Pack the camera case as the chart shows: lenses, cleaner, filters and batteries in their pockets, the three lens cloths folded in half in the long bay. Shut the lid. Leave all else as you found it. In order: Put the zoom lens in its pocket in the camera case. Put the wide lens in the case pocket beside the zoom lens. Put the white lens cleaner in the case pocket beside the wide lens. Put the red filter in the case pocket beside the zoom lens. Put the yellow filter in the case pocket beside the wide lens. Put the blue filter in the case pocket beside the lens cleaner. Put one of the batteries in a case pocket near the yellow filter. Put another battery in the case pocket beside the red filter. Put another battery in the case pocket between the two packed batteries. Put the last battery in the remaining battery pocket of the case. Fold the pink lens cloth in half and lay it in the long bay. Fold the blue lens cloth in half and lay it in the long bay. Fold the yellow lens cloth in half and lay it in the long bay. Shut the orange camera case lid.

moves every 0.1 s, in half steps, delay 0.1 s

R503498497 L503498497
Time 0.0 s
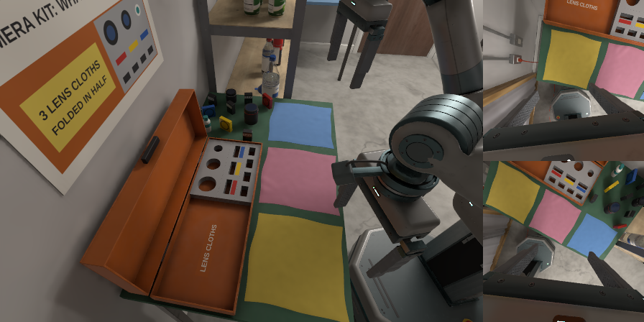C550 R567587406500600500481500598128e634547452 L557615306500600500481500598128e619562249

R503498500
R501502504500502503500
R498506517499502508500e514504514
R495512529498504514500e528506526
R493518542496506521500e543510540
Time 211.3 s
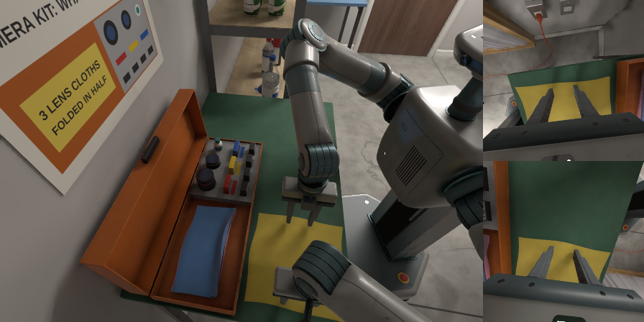C550 R543670341500600497599500484050e544577424 L534671289500600503401500516050e601598235

R501508502
hold
hold
L501498502
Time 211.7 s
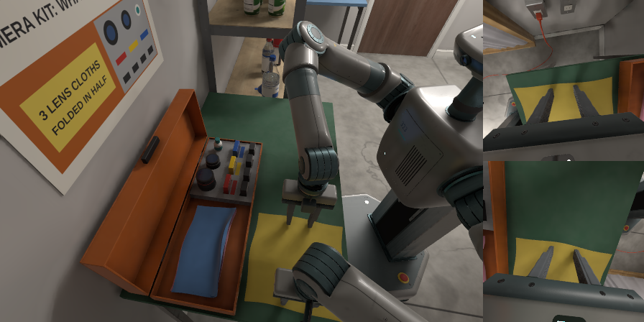C550 R544672341500600497599500484050e543578424 L534672288500600503401500516050e601599235

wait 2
R503500503 L501500502
R503502503 L501502502
R503504503 L503506503
R501506502 L503508503
R501506502 L503508503
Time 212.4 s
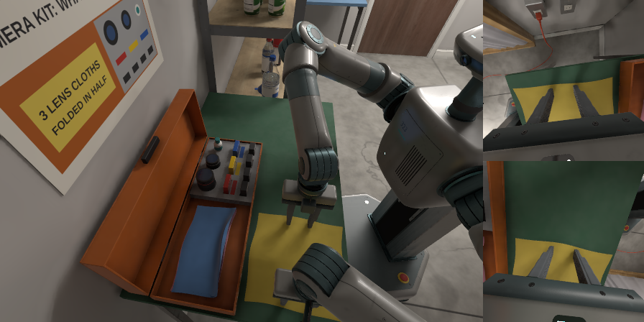C550 R544673341500600497599500484050e543578424 L534673288500600503401500516050e601599235

R501506502 L501508502
R501506502
L501506502
L501504502
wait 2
R501504502
R501504502500500500493 L501504502500500500493
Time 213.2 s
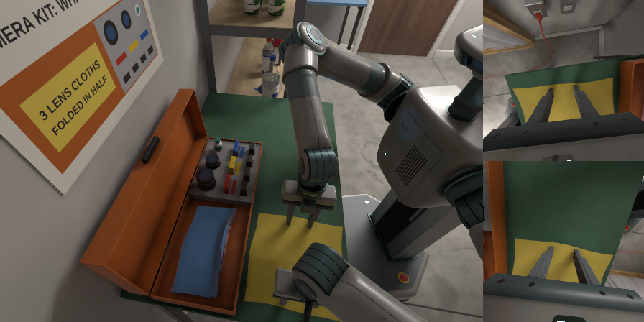C550 R544673341500600497599500484050e543579424 L534673288500600502401500516050e601599235

hold
R501504502500500500493 L503504503500500500493
hold
R501504502500500500493 L501504502500500500493
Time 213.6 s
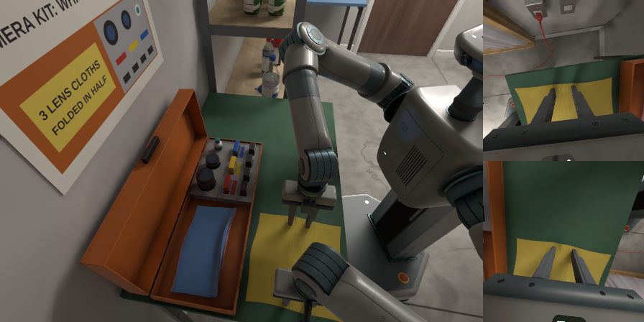C550 R544673341500600497599500484040e543579424 L534673288500600502401500516039e601599235

hold
R501504502500500500493 L501504502500500500493
hold
R501504502500500500493 L501504502502500499493
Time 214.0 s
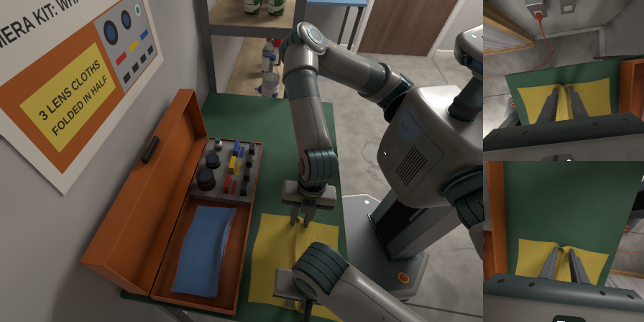C550 R544673341500600498599500484027e543579423 L534673289500600502401500516027e601599235

hold
R501504502500500500493 L501504502500500500493
L501504502500500500500
R501504502498500501495 L501504502500500500495
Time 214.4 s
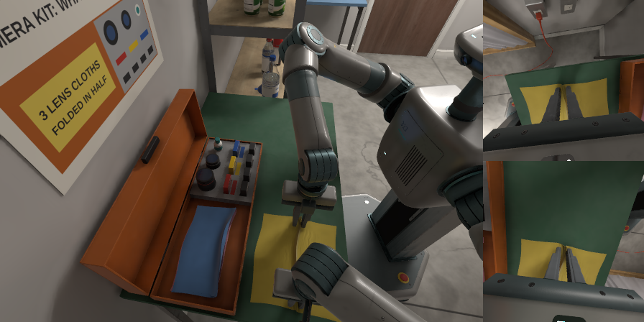C550 R544673341500600498599500484014e543579423 L534673289501600502401500516014e601599235

hold
R501504502500500500497 L501504502500500500497
hold
R501506502500500500497 L504504502500500500497
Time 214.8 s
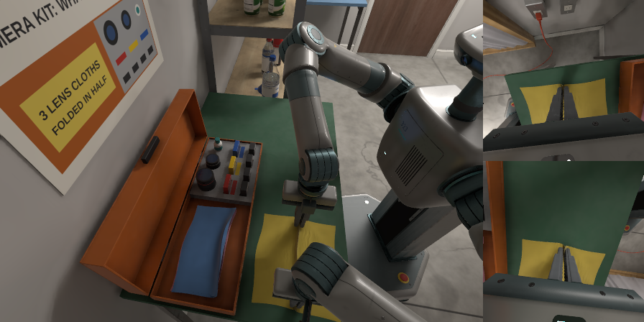C550 R544673341499600498599500484005e543578423 L534673289500600502401500516004e601599235

hold
hold
R500504503
hold
R500504503500500500504 L504504502502500499504
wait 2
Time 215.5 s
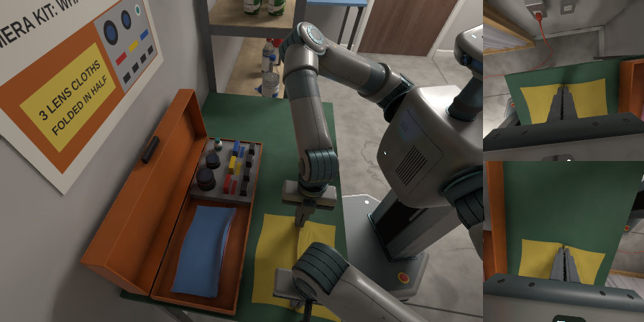C550 R544673341499600498599500484002e543579423 L534673289500600502401500516002e601599235

hold
hold
L504506502
hold
hold
L504504502
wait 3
L504506502
hold
L504504502
hold
hold
R500502503 L504500502
R500498503 L504496502
R500490503 L504488502
R500480503 L503480503
R501468502 L501468502
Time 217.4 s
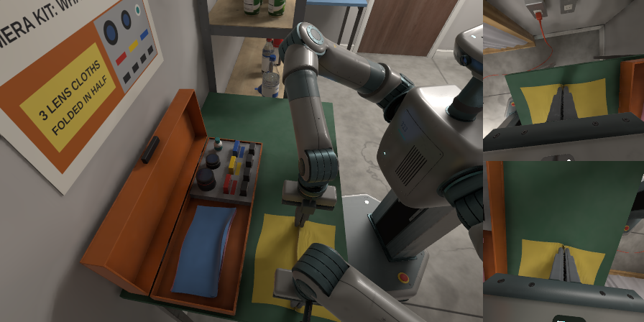C550 R544673341499600498599500484002e543579423 L535673289501600503401500516002e601600235

R503458503 L501458502
R503452503 L501450502
R501448502 L503446503
R501444502 L503444503
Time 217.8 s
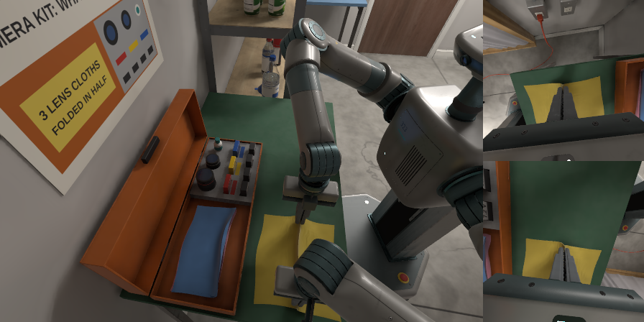C550 R543668341499600498599500484002e544576425 L535668289501600503401500516002e602598235

R501442502 L503442503e502474509
R501440502 L504442502
R501442502 L501440502
R501442502499500498500 L501440502
